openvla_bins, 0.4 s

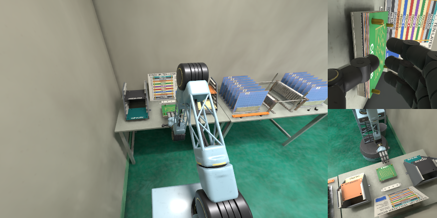R 66 60 1092, -13 -46 88, -3 -88 -47, 8, tips 0 -17 174, 30 14 177, 0 14 177, -30 14 177. Base. Head -6 43. Camera 876, 0 -73 -68

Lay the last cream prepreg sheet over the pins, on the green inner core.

190 124 126 130 129 129 19 128 127 129 128 129 129 128 129 128 128 129 128 128 128 128 128 128
